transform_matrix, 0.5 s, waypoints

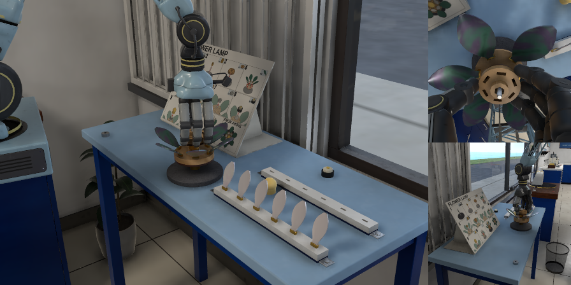R 547 0 127, -4 0 -100, -19 -98 1, 66, tips 0 -46 176, 30 32 178, 0 44 178, -30 31 178. Base. Camera 133 -1178 640, 34 85 -40, 92 -38 -3
matrix: 0.981 -0.192 -0.037 0.547 -0.193 -0.981 0.001 0.000 -0.036 0.006 -0.999 0.127; gripper: 0.066; thumb: 0.000 -0.046 0.176; index: 0.030 0.032 0.178; middle: 0.000 0.044 0.178; ring: -0.030 0.031 0.178
base: 0.000 0.000 0.000

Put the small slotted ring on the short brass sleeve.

matrix: 0.986 -0.167 -0.028 0.548 -0.167 -0.986 -0.002 0.000 -0.027 0.007 -1.000 0.120; gripper: 0.068; thumb: 0.000 -0.047 0.176; index: 0.030 0.033 0.178; middle: 0.000 0.045 0.178; ring: -0.030 0.032 0.178
